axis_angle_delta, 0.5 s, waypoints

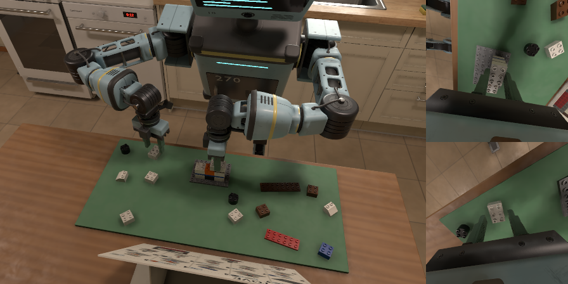R 391 -263 53, -1 0 -100, 28 96 0, 47. L 456 -31 92, 0 0 -100, 100 1 0, 31. Base. Camera 1080 52 843, -68 -11 -72, -17 99 1

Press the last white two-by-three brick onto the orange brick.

right position: 0.0 0.0 -1.0
left position: 0.0 -0.1 -1.6; rotation: 1.00 0.07 0.00 0.5; gripper: 1.6
base: 0.0 0.0 0.0
